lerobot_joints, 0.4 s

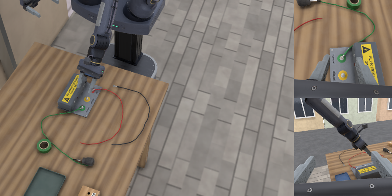R joints 28 21 -2 113 64 84 38, 414 -178 299, 23 97 -7, 97 -23 1, 110. L joints -36 54 -40 94 62 7 128, 641 120 127, 63 -6 -77, -9 -100 0, 50. Torso joints 530. Camera 1550 689 1571, -55 -16 -82, -38 92 7
{"right_j1.pos": 28.0, "right_j2.pos": 20.9, "right_j3.pos": -1.5, "right_j4.pos": 113.3, "right_j5.pos": 63.6, "right_j6.pos": 84.0, "right_j7.pos": 38.2, "right_grip.pos": 100, "left_j1.pos": -35.7, "left_j2.pos": 53.6, "left_j3.pos": -39.7, "left_j4.pos": 93.9, "left_j5.pos": 62.0, "left_j6.pos": 7.5, "left_j7.pos": 127.8, "left_grip.pos": 45, "t1.pos": 530.0}

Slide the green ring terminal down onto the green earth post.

{"right_j1.pos": 28.0, "right_j2.pos": 21.0, "right_j3.pos": -1.5, "right_j4.pos": 113.3, "right_j5.pos": 63.6, "right_j6.pos": 84.0, "right_j7.pos": 38.2, "right_grip.pos": 100, "left_j1.pos": -38.2, "left_j2.pos": 51.9, "left_j3.pos": -41.8, "left_j4.pos": 96.2, "left_j5.pos": 61.4, "left_j6.pos": 8.3, "left_j7.pos": 128.6, "left_grip.pos": 45, "t1.pos": 530.0}
